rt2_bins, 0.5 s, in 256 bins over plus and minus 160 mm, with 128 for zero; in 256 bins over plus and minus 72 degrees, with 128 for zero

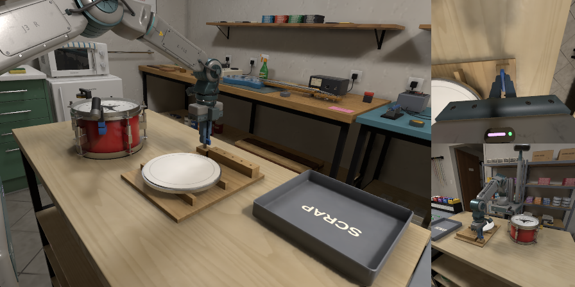R 709 160 62, 0 -1 -100, 100 10 0, 8. Base. Camera 198 -491 381, 60 70 -37, 77 -63 6

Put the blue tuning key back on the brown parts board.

0 128 128 127 128 128 128 202 128 128 128
